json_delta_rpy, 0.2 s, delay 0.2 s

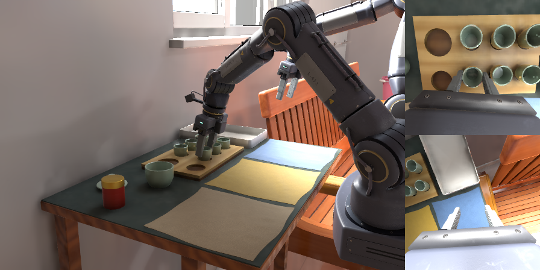R 437 -309 182, 25 -6 -97, -25 -97 -1, 58. L 583 13 45, 24 -2 -97, -11 -99 0, 45. Base. Camera 31 1024 411, 47 -84 -27, -87 -49 0

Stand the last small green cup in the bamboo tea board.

{"left": {"position": {"x": -0.2, "y": 0.0, "z": -2.4}, "grip": 0.37}}
